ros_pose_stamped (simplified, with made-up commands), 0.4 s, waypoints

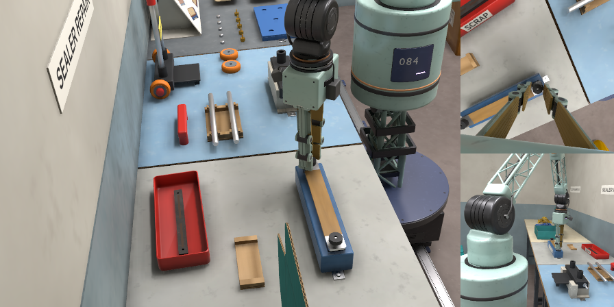R 612 -420 894, 0 0 -100, -82 57 0, 36. Camera 1639 -638 1684, -80 3 -59, 9 99 -8
pose: {position: {x: 0.6115, y: -0.4198, z: 0.8942}, orientation: {x: -0.465, y: 0.885, z: -0.001, w: 0.001}}
gripper: {position: 0.0361}

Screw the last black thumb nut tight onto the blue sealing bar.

pose: {position: {x: 0.6115, y: -0.4189, z: 0.8949}, orientation: {x: -0.548, y: 0.837, z: -0.001, w: 0.001}}
gripper: {position: 0.0141}
